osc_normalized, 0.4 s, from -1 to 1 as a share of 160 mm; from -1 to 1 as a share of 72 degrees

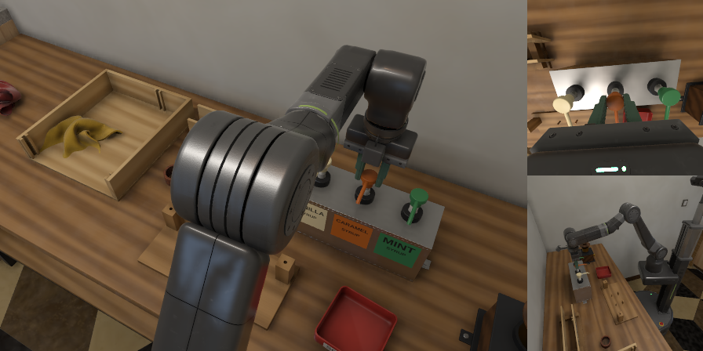R 675 166 205, 1 1 -100, 32 -95 0, 29. Camera 184 -73 805, 44 48 -76, 73 -68 -1

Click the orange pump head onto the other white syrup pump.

[0.001, 0.002, 0.028, 0.000, 0.000, 0.000, 0.65]
